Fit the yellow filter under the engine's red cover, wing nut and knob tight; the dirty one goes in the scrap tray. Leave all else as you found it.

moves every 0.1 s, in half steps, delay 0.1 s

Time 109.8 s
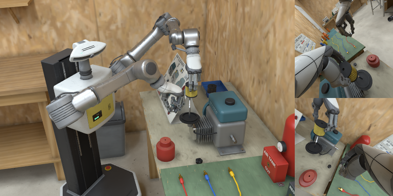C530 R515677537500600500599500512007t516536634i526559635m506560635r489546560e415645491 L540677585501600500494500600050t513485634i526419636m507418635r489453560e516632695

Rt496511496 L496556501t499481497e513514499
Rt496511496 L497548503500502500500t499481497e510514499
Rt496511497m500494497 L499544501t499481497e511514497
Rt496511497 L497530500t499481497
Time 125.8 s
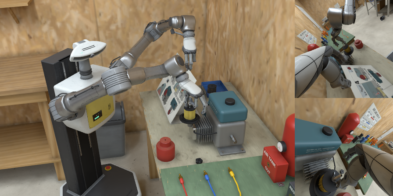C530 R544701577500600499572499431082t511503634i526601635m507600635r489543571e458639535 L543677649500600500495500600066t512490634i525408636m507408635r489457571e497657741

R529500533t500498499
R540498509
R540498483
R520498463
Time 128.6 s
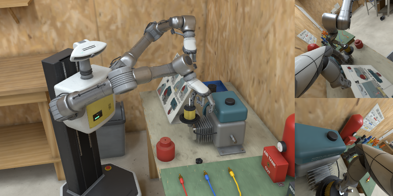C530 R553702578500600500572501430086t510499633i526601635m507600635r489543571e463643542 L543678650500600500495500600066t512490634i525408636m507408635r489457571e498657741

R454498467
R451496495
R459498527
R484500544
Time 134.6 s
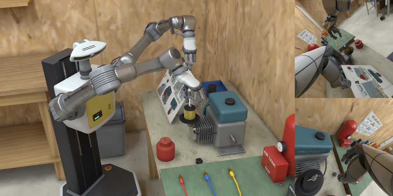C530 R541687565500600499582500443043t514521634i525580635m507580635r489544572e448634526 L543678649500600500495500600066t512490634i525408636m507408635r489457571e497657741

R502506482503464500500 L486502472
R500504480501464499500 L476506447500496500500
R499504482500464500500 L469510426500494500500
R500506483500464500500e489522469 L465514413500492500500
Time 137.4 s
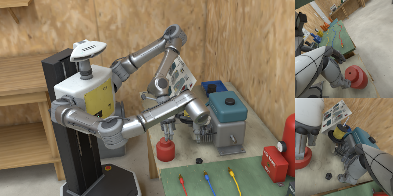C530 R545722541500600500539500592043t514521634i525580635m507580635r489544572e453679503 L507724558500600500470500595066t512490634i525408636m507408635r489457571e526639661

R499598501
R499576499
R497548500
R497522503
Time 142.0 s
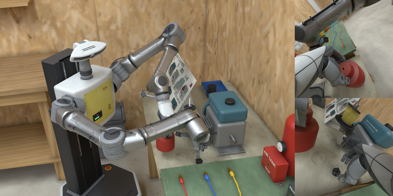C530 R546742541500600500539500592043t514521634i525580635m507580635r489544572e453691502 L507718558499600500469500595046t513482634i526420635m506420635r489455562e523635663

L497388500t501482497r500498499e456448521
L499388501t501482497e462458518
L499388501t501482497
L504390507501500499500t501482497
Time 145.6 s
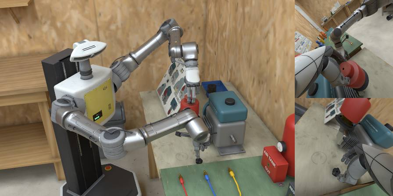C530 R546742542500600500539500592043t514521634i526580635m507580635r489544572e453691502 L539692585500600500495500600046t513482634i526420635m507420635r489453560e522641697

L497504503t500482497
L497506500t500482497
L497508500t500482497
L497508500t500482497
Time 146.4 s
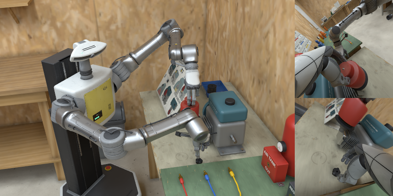C530 R546742542500600500539500592043t514521634i526580635m507580635r489544572e453691502 L539696586500600500495500600046t513482634i526420635m507420635r489453560e522642697

L497508500t500482497
L497508500t500482497
L497508500t500482497
L497506500t500482497
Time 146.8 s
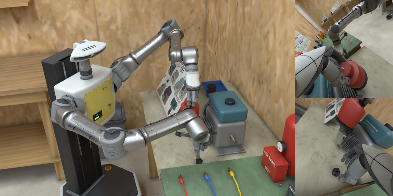C530 R546742542500600500539500592043t514521634i526580635m507580635r489544572e453691502 L539698586500600500495500600046t513482634i526420635m507420635r489453560e523643697

Lt500482497
L497502500t500482497
Lt500482497
Lt500482497
L497498500t500482497
Lt500482497
Lt500482497
Lt500482497
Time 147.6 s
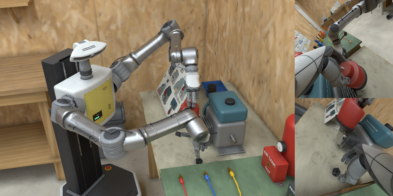C530 R546742541500600500539500592044t514521634i526581635m507581635r489544572e453691502 L539699586500600500495500600046t513482634i526420635m507420635r489453560e523643697

Rt500499500i500501500m500502500 Lt500485498i499508499m500508498
Lt500494499i499503499m500503499
Rm500501500 Lt500501500i500499500m500499500
hold
Li500499500
Lt500501500m500499500
Lt500502500i500498500m500498500
Lt499505500i500494500m500492500r500501502
Lt499507500i500491500m500491500r500502506
Lt499504500r500503507
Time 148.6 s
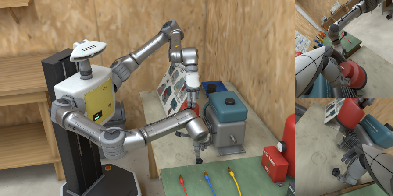C530 R546742542500600500539500592045t514520634i526581635m507582635r489544572e453691502 L539699586500600500495500600055t513486634i526416635m507415635r489453561e523643698

Lr500502507
hold
R497500500 Lr500500503
R499512501 L497480500
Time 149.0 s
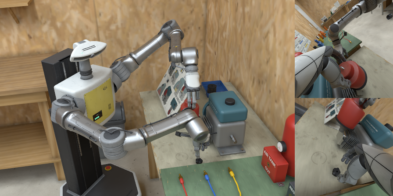C530 R546742542500600500539500592045t514520634i526581635m507582635r489544572e453691502 L539699586500600500495500600065t512490634i526409635m507409635r489456570e523643698

R500528500 L496458499
R500538500 L497436500
R499540499 L497424503
R499536499 L498428527e486484511
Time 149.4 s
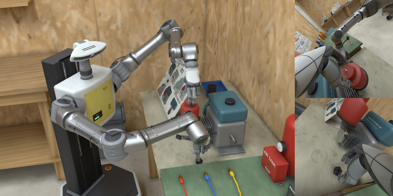C530 R546748542500600500540500592045t514520634i526581635m507582635r489544572e454695502 L539691586500600500495500600065t512490634i526409635m507409635r489456571e522641697

R497532500 L498440555e479492535
R497520503 L501462581e477508556
L504484595e478522569
L503494600e474528573
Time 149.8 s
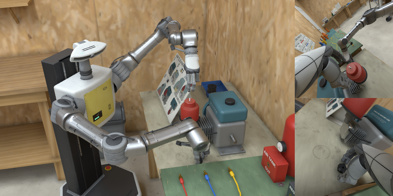C530 R546755541500600500539500592045t514520634i526581635m507582635r489544572e454699502 L540679596500600500495500600065t512490634i526409635m507409635r489456571e517640706

L503498600e470530572
L502498599e468530568
L502496599
L502498602
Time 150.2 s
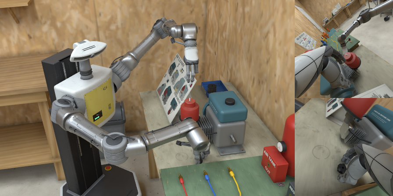C530 R546755542500600500539500592045t514520634i526581635m507582635r489544572e454699502 L541678618501600499495501600065t512490634i526409635m507409635r489456571e510647723

L502498602
L502496593
L502496585
R497498497 L500498562
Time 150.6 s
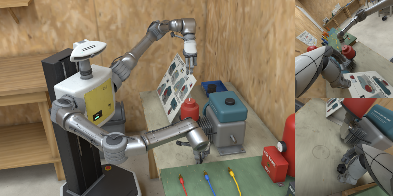C530 R546755542500600500539500592045t514520634i526581635m507582635r489544572e454699502 L542677640500600499495501600065t512490634i526409635m507409635r489456571e502655737

L500500537
L498500516
L499498504
hold
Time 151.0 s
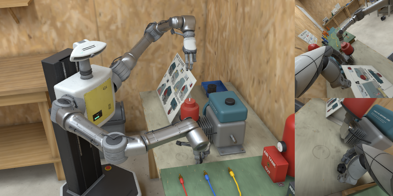C530 R546755541500600500540500592045t514520634i526581635m507582635r489544572e454699502 L543678649500600500495500600065t512490634i526409635m507409635r489456571e498658741

hold
Rt500501500m500499500
Rt501504500i500496500m500496500
Rt501505500m500495500
Ri500496500m500495500
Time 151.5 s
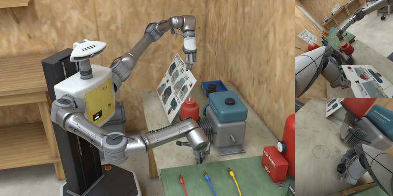C530 R546755541500600500539500592041t514522634i526579635m507579635r489544572e454699502 L543677650500600500495500600065t512490634i526409635m507409635r489456571e498658741

Rt501504500i500496500m500495500
Ri500496500m500495500
Rt501503500i500496500m500495500
Rt501503500i500496500m500495500
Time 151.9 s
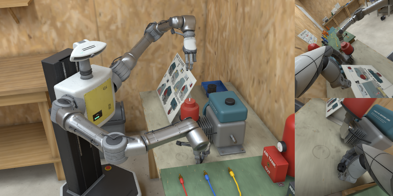C530 R546755541500600500539500592031t515527634i526574635m507573635r489544572e454699502 L543677650500600500495500600065t512490634i526409635m507409635r489456571e498658741

Rt500499500i500501500m500495500
Ri500501500m500495500
Rt500506499i500497499m500499499r500500499
Rt501513497i499494499m500498498r500500497
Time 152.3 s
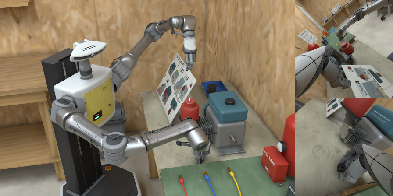C530 R546755541500600500539500592029t514525634i526574635m507568636r489544572e454699502 L543677650500600500495500600065t512490634i526409635m507409635r489456571e498658741

R497498500t501510498i499496499m500499498r500500497
R497494500t500508498i499495499m500497499r500500497
R497490500t500509498i499494499m500495499r500500497
R497478500t500510498r500500497
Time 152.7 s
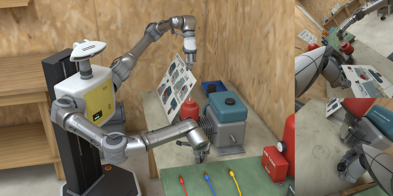C530 R546754541500600500539500592026t515529634i525573635m507569635r489544568e454699502 L543677650500600500495500600065t512490634i526409635m507409635r489456571e498658741

R497462500t500511498i500493499r500500497
R497436500t500511498r500501497e506464503
R497412500t500511497r500501497e506450506
R497398500t500511497r500501497e506448509
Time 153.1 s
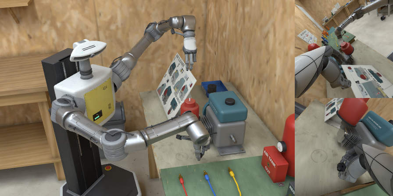C530 R546744542500600500540500592025t515529634i526572636m507569635r489544564e454694502 L543677649500600500495500600065t512490634i526409635m507409635r489456571e498658741

R497396500t500512497m499495498e510448513
R497394500t500511498r500501498e507446516
R496396499t500510498e507446518
R496396499t500511498r500501499
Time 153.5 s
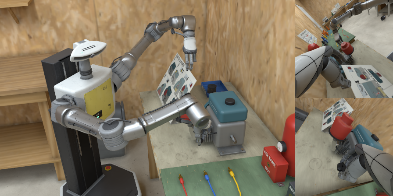C530 R546721542500600500539500592025t515529634i526572636m506568635r489546561e454682503 L543678650500600500495500600065t512490634i526409635m507409635r489456571e498658741

R497396500t500511497m500496498
R496396501t501513497i498492498
R496396504499502501500t500512497i498493498e511442537
R494400517500512500500t500511497e504440530
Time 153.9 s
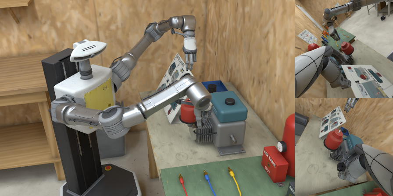C530 R546699542500600500540500592025t515529634i526572636m506568635r489546560e455670508 L543677649500600500495500600065t512490634i526409635m507409635r489456571e498658741

R493408530500520500500t500510498m500496499e493446521
R490432541500528500500t500511497
R488460548500534500500t500511497
R488482548500536500500t500513497
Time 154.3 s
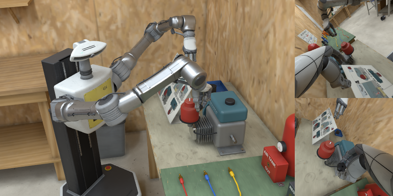C530 R545682549499600500555500584025t515529634i525572636m506568635r489546560e454658512 L543677650500600500495500600065t512490634i526409635m507409635r489456571e498658741

R487492549501534499500t500514496i499491497m500495498
R488498551500534497500t500516496m500494498
R487498552500536497500t500516496
R485498551501536499500t500516496e486466508
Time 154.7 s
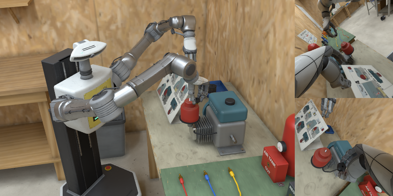C530 R544680560500600499575501566025t515529634i526572635m506568635r489546560e449653510 L543677649500600500495500600065t512490634i526409635m507409635r489456571e498658741

R487498552501534499500t500516496e489462517
R488500551501534499500t500515496
R488500551500536500500t500515496
R488498551500536500500t500515496
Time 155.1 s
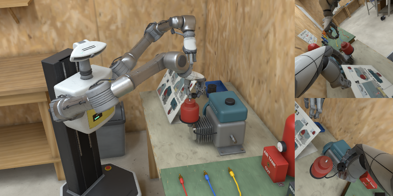C530 R542681572500600500590500544025t515529634i526572635m506568635r489546560e446644512 L543677650500600500495500600065t512490634i526409635m507409635r489456571e498658741

R487498552501536499500t500515496
R487502549501534499500t500515496
R488508545500532500500t500515496
R491522531500520500500t500515496e508484528
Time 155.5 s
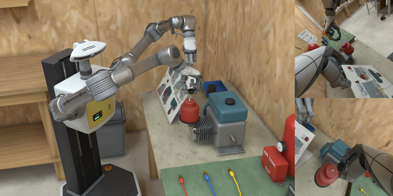C530 R540681583500600500598500519025t515529634i526572635m506568635r489546560e446637520 L543677650500600500495500600065t512490634i526409635m507409635r489456571e498658741

R496534513499508499500t500515496
R496526501t499514496m500495498
R497510497t499510498i499493499m500497499
R496500499t499510498
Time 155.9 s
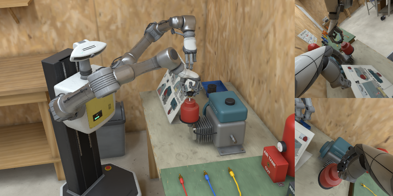C530 R540687586500600500599500512025t515529634i526572635m506568635r489546560e447635523 L543678649500600500495500600065t512490634i526409635m507409635r489456571e498658741

Rt499510498
Rt499511497i499493498
Rt499511497
R497498497t499511497
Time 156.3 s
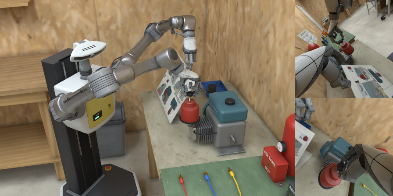C530 R539687586500600500599500512025t515529634i526572635m506568635r489546560e447635523 L543677650500600500495500600065t512490634i526409635m507409635r489456571e498658741

Rt499511497
R497498497t499511497
Rt499511498
Rt499511498
Rt499511498
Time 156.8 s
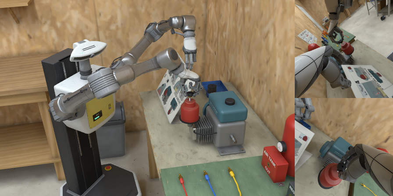C530 R539687585500600500599500512025t515529634i526572635m506568635r489546560e447635523 L543677650500600500495500600065t512490634i526409635m507409635r489456571e498658741

R496500499t499511497
R494500494t498511497
R496502493t498511497
R497506494t498511497
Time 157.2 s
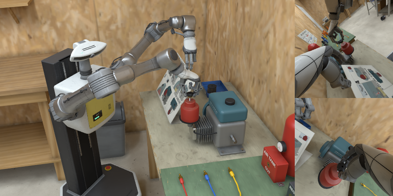C530 R539687585500600500599500512025t515529634i526572635m506568635r489546560e447635522 L543677650500600500495500600065t512490634i526409635m507409635r489456571e498658741

R497508497t498511497
R497508500t498511497
R497508500t498511497
R497508500t498511498
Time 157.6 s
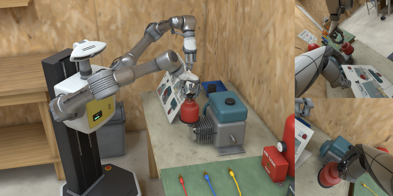C530 R539689584500600500599500512025t515529634i526572635m506568635r489546560e447636521 L543677650500600500495500600065t512490634i526409635m507409635r489456571e498658741

R496508499t498511498
R496508499t498511497
R497508500t498511497
Rt498512497
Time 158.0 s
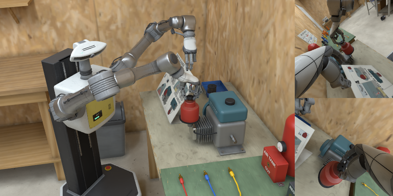C530 R539691584500600500599500512025t515529634i526572635m506568635r489546560e447637521 L543677650500600500495500600065t512490634i526409635m507409635r489456571e498658741

Rt498514497i499492498m500496499
Rt499515496m500496498
Rt499516495i498491497m500495498
R497498500500500500500t499516496
Rt498516496
Rt498516496i499491498
Rt498516496m500496499
Rt498516496
Rt498516496
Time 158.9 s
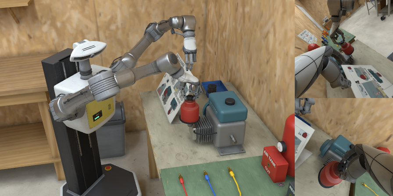C530 R539691584500600500599500512026t515528634i526572635m506568635r489546560e447637521 L543677650500600500495500600065t512490634i526409635m507409635r489456571e498658741

Rt498516496
Rt498516496
Rt498513497i499493498m500496499
Rt499505499i500497499m500499499
Rt500499500i500501500m500501500
hold
Ri500501500m500501500
Rt500499500i500501500m500501500
Rt500498500i500503500m500503500
Rt500497500m500503500
Rt500498500i500501500r500500501
Rt500501500m500504500r500498505
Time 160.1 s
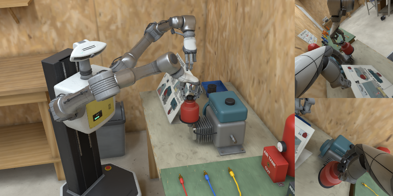C530 R539691584500600500599500512033t514524634i526576635m506572635r489546560e447637521 L543677650500600500495500600065t512490634i526409635m507409635r489456571e498658741

R497498497t500501500m500504500r500499506
R499498479i500501500r500499506
R503498463r500499506
R516500485
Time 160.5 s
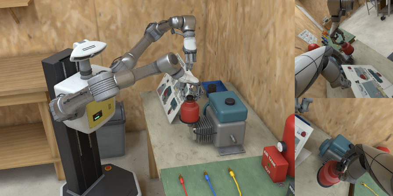C530 R540691582500600500599500512035t514525634i526576635m507576635r489544567e447638520 L543677650500600500495500600065t512490634i526409635m507409635r489456571e498658741

R527500521
R512498555500500500500r500500501
R485496568
R461498552t502512499e497482517
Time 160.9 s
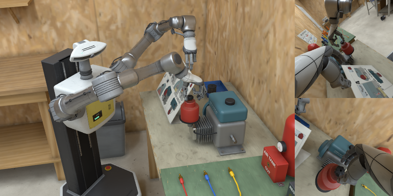C530 R543691586500600500599500512047t512514635i526576635m507576635r489544571e450639523 L543677649500600500495500600065t512490634i526409635m507409635r489456571e498658741

R450498515t502513499
R458498469t501504500
R475498438t500500501
R506500429t500498500
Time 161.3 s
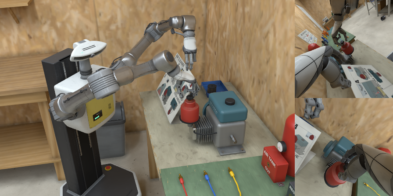C530 R535691588501600500599499513038t515527634i526576635m508585637r489544571e447636522 L543677650500600500495500600065t512490634i526409635m507409635r489456571e498658741

R529500441m499487498
R538500479i497491500m500493499e524510519
R539498526i499496500m500499500
R519498557i500499500m500501500
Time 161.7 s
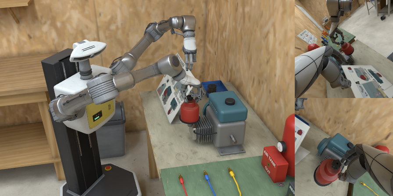C530 R542691580500600500599500512034t514525634i525576636m507574635r489544571e446639518 L543677649500600500495500600065t512490634i526409635m507409635r489456571e498658741

R491500568m500502500
R464498555t502510499i500501500
R452498525t502514499
R455498477t501505500
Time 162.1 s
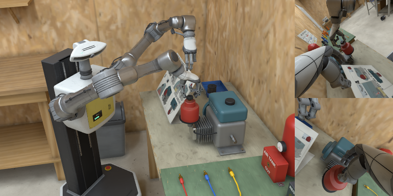C530 R539691591500600500599500512036t514524634i526576635m507576635r489544571e450637525 L543678650500600500495500600065t512490634i526409635m507409635r489456571e498658741

R471498442t500501500e468500459
R502498431t500498500
R526500438m498487498
R537500472i498491499m499490498
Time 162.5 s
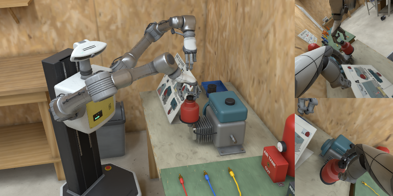C530 R537691582501600500599499513039t515526634i527583636m507579636r489544571e445637518 L543678650500600500495500600065t512490634i526409635m507409635r489456571e498658741

R541500516i499494499m500498500
R524498553i500499500m500501500
R497498568e522488545
R469496559i500501500
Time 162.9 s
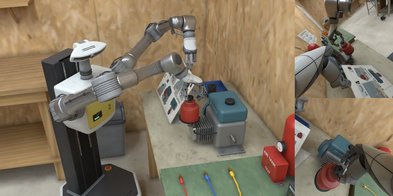C530 R543691585499600500599501512045t513514635i526575635m506575635r489544571e450639522 L543678649500600500495500600065t512490634i526409635m507409635r489456571e498658741

R453498532t502514499
R453498484
R466498446t500501500
R496500431
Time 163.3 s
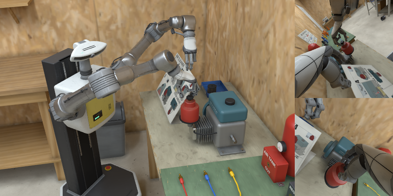C530 R535691589501600500599499513036t515527634i525576635m508583637r489544571e447636523 L543678650500600500495500600065t512490634i526409635m507409635r489456571e498658741

R523502432m499488498e497514480
R537502464m500488497
R541498507i499493499m500498499
R527498547i500499500m500501500
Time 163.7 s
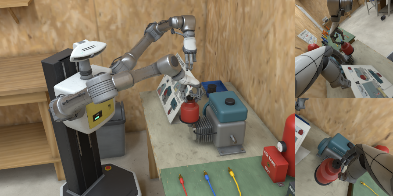C530 R541691579500600501599500512033t515526634i526576635m507574634r489544571e446638518 L543677649500600500495500600065t512490634i526409635m507409635r489456571e498658741

R502498568m500502501
R471498562
R455498539t502514499
R455498491t501508499e475486480
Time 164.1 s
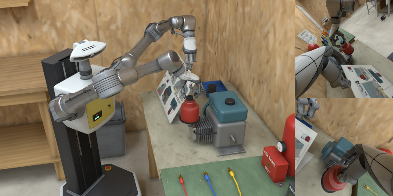C530 R540691591500600500599500512037t514523634i526576635m507576635r489544571e450637525 L543677650500600500495500600065t512490634i526409635m507409635r489456571e498658741

R464498452t500501500
R491498433
R516500431m498490498
R536502456m499487497
